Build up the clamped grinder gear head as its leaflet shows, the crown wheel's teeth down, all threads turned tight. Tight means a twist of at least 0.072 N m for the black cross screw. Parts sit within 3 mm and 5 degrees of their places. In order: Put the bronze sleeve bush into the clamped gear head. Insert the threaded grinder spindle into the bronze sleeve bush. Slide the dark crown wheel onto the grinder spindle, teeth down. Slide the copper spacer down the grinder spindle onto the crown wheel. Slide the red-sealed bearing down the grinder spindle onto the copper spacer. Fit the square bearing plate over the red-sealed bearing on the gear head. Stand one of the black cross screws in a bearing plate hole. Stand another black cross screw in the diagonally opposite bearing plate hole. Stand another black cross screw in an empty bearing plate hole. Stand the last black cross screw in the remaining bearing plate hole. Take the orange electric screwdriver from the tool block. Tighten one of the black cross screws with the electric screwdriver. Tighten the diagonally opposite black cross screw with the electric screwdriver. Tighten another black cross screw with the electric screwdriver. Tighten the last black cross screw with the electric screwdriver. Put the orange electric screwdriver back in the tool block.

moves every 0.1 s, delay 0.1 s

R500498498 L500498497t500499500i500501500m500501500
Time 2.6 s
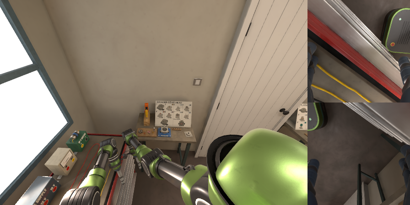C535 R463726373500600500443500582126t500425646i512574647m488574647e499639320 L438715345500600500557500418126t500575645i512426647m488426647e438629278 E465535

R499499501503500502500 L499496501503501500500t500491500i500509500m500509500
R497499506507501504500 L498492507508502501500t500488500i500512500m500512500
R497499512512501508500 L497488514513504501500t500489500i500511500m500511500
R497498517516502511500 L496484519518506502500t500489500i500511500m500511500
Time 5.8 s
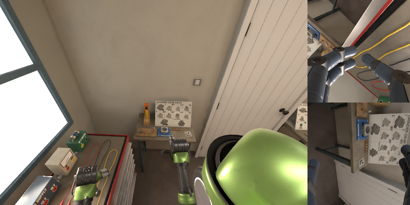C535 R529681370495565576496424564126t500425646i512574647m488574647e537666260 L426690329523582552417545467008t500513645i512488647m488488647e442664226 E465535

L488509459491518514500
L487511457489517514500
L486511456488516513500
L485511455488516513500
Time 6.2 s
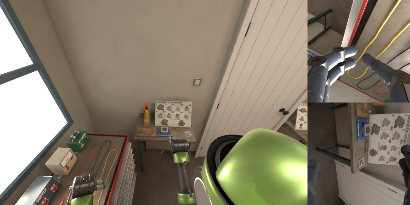C535 R529681370495565576496424564126t500425646i512574647m488574647e537666260 L421694315519590538406527481008t500513645i512488647m488488647e443665217 E465535

L485510454487516512500
L485511452486515512500
L485510452485515511500
L485509452484514511500
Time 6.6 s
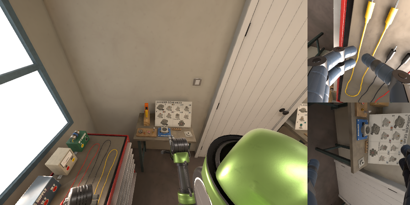C535 R529681370495565576496424564126t500425646i512574647m488574647e537666260 L415698297510598519401510498008t500513645i512488647m488488647e445666206 E465535

L485507455485513510500
L487506461486511509500
L491503472490508506500
L496501484
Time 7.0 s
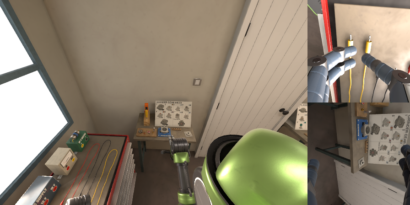C535 R529681371495565576496424564126t500425646i512574647m488574647e537666260 L411700284502600504401501510008t500513645i512488647m488488647e447666200 E465535

hold
L500500498
hold
hold
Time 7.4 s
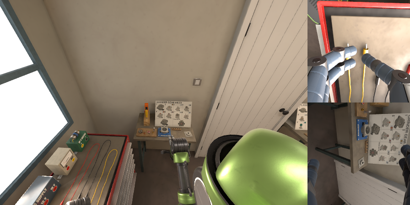C535 R529681371495565576496424564126t500425646i512574647m488574647e537666260 L410701282500600500401500513008t500513645i512488647m488488647e447666198 E465535

hold
hold
R501499498 L501499498
hold
R501499498
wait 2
B500499500
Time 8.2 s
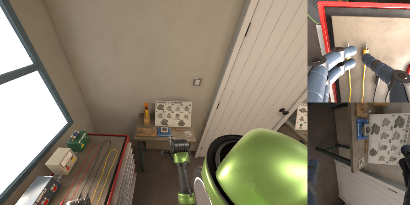C535 R529681370495565576496424564126t500425646i512574647m488574647e537666260 L410700282500600500401500513008t500513645i512488647m488488647e447666198 E465535

B500493500
B499482500
B499469500
B499457500
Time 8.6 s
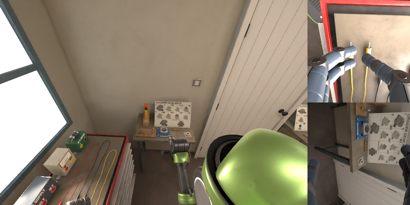C534 R531681371495564576495423564126t500425646i512574647m488574647e540666262 L412701283501600501401501513008t500513645i512488647m488488647e450666200 E465535

B499448500
B498443500
B498441501
L499500497 B498442501
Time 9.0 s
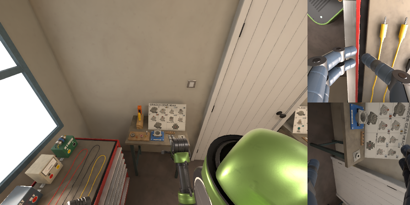C535 R529682370495565576496424565126t500425646i512574647m488574647e534666258 L410700282500600500401500513008t500513645i512488647m488488647e444666196 E465535

B498445500
L498500497 B498451500
B499460500
B499470500
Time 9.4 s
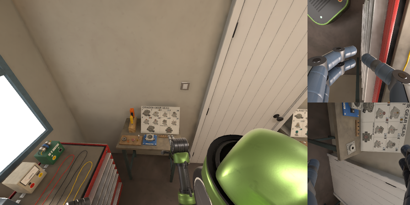C535 R529681370495565576496424565126t500425646i512574647m488574647e534666258 L410700281500600500401500513008t500513645i512488647m488488647e444666196 E465535

B499482500
B501493499
B505500495
B512500489
